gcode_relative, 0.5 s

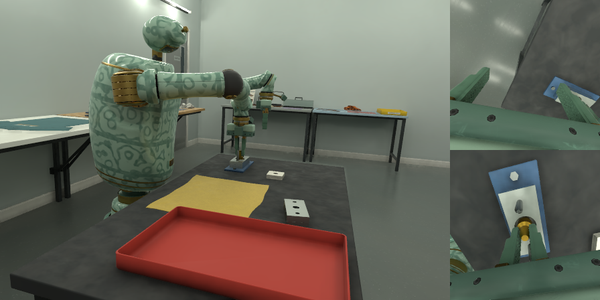R 418 132 63, 2 -1 -100, 98 -20 2, 15. L 518 326 162, 0 0 -100, 0 -100 0, 110. Base. Camera 483 -1226 347, -9 98 -20, 99 10 4

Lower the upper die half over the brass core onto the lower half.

T1 G91 G1 X0.2 Y0.1 Z2.0 A0.1 B-0.2 C-0.1 S40.0
